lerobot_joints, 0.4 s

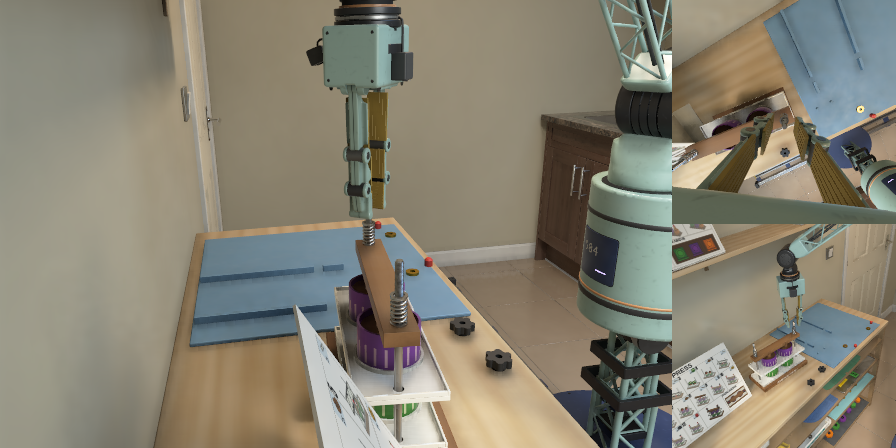R joints -24 35 90 -1 55 61, 778 337 262, 0 -1 -100, -59 -81 0, 41. Torso joints 155. Camera 957 1107 486, -16 -93 -32, -98 17 -3
{"j1.pos": -24.4, "j2.pos": 34.8, "j3.pos": 89.9, "j4.pos": -0.7, "j5.pos": 55.3, "j6.pos": 60.8, "grip.pos": 23, "t1.pos": 155.0}

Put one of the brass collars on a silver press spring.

{"j1.pos": -22.9, "j2.pos": 30.9, "j3.pos": 92.0, "j4.pos": -0.6, "j5.pos": 57.4, "j6.pos": 59.3, "grip.pos": 24, "t1.pos": 155.0}
